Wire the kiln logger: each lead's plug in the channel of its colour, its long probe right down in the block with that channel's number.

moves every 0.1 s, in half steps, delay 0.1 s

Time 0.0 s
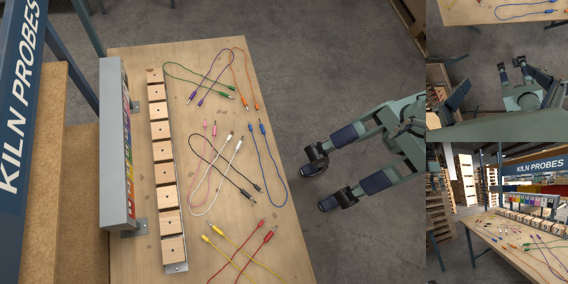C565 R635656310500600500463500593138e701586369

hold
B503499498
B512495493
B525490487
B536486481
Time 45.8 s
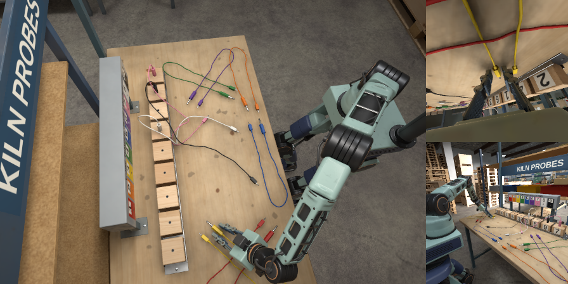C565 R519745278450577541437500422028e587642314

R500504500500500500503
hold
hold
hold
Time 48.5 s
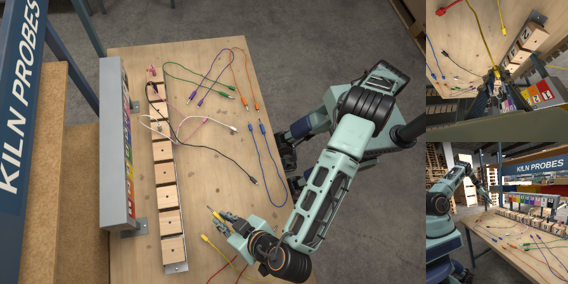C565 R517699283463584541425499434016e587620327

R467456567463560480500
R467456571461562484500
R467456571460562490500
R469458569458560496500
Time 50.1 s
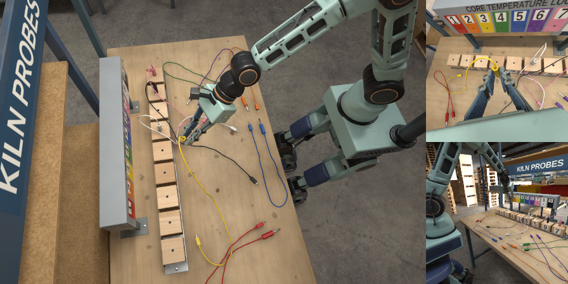C565 R491689344443578473457500590016e601587385

R433532527495534522500
R426538509499520514500
R428548497500508508500
R446558490500502504500
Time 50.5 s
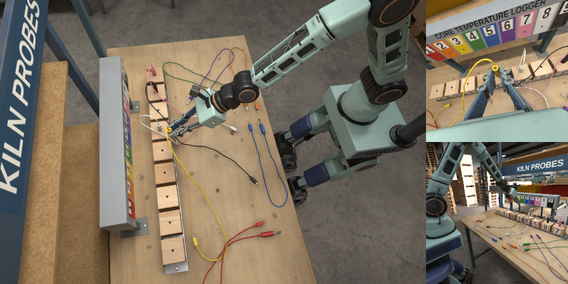C565 R478696351425565487483501599016e593591375

R464566490
R484562491
R494552494
R498536496
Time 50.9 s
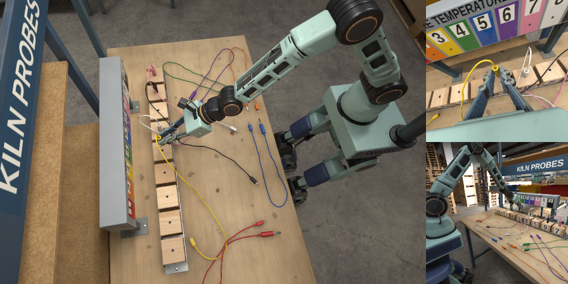C565 R470708350424564488485501599016e581601373

R500524498
hold
R502504500
hold
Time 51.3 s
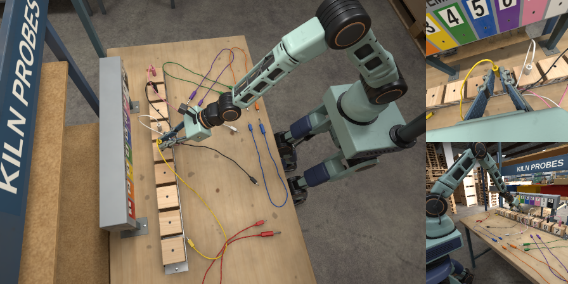C565 R469715350424564488484500599016e578604373

hold
hold
R500502500
R498504500
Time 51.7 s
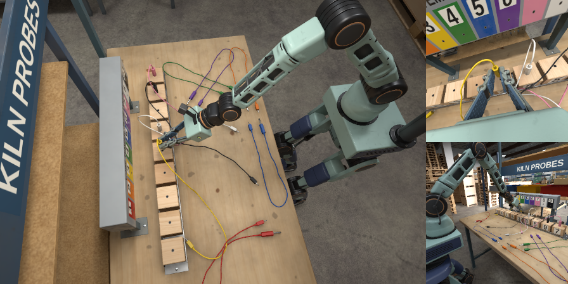C565 R469715350424564488484500599016e578604373

R498508500
R500510502
R500512502
R500514500
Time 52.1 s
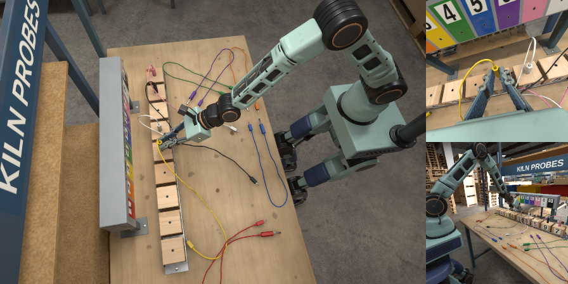C565 R469717350424564488484500599016e577605374

R500514498
R500512500
hold
R500500500
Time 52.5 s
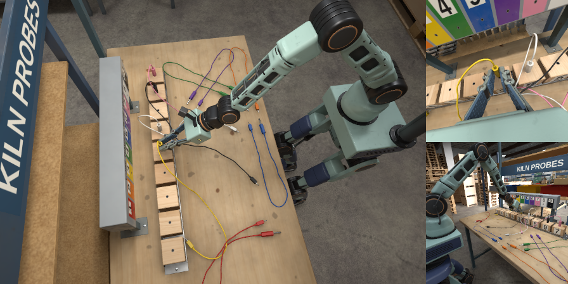C565 R469720350424564488484500599016e576607374

hold
hold
R500514500
R500528500
R498544500
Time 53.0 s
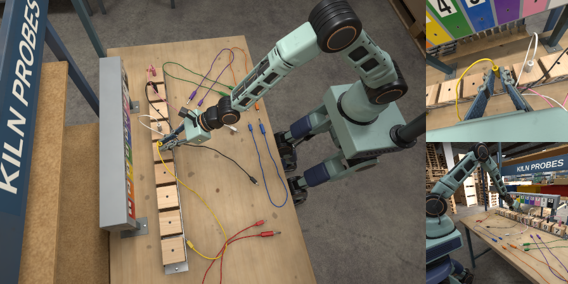C565 R469720350424564488484500599016e575607374

R496552498
R496550498
R496552498
R498548500
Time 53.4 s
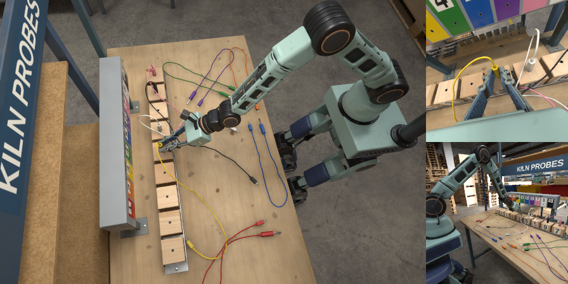C565 R468723350422561487484500599017e572611374

hold
hold
hold
R504524500
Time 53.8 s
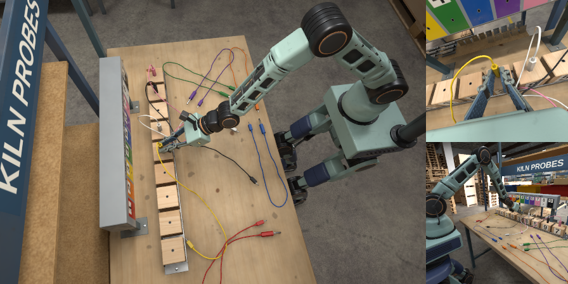C565 R468725350422561487484500599016e571611374

R506514500
R508504500502500492500
R508496502
R510494502
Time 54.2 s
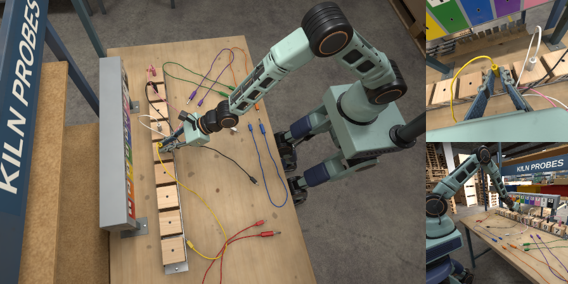C565 R468725350423563488484500599016e572610374

hold
hold
R506496500
R502498500500500498507
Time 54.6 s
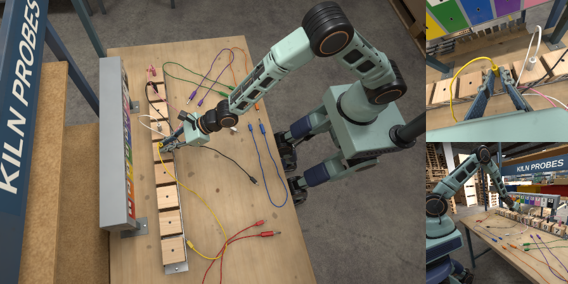C565 R468725350424564488484500599016e573610373

hold
R500498500500500500510
R500492500
R500486500
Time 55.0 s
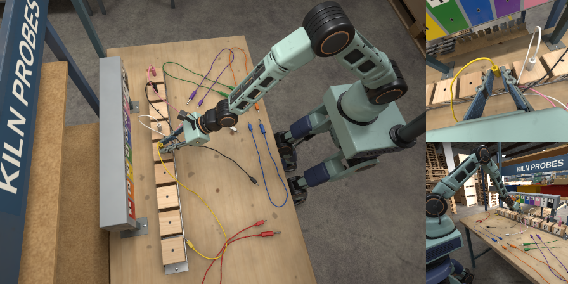C565 R468724350424564488484500599022e573610373

R500472500
R500458500
R500454500
R500460500500500500491
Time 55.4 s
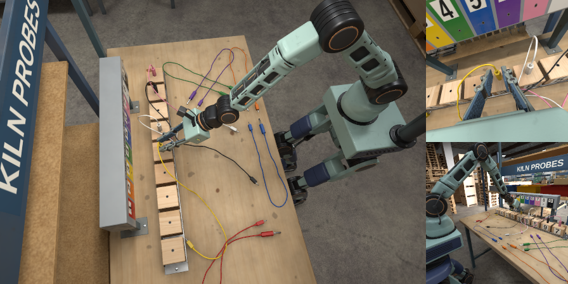C565 R468717350424564488484500599026e576606373

R498476500
R496490500500500500485
R496500498
R498506500500500500496
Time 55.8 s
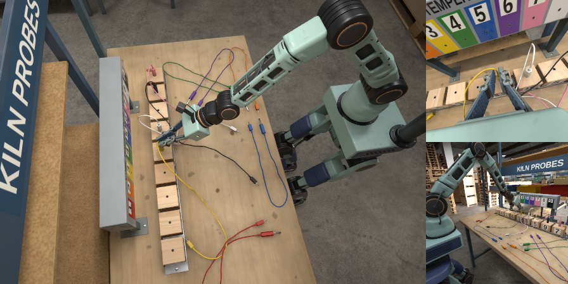C565 R468712350424564488484500599011e579603373

R498508500
R500510500500500500497
hold
R502514500
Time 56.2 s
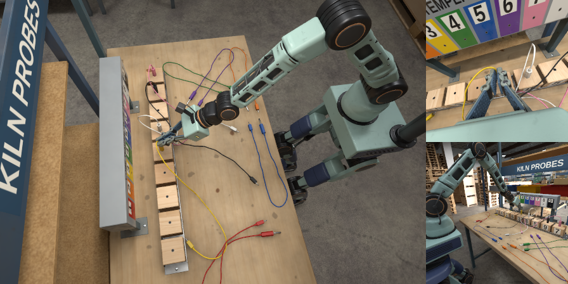C565 R468713350424563488484500599003e578604373

R500522500
R500532500
R498542500
R498552500
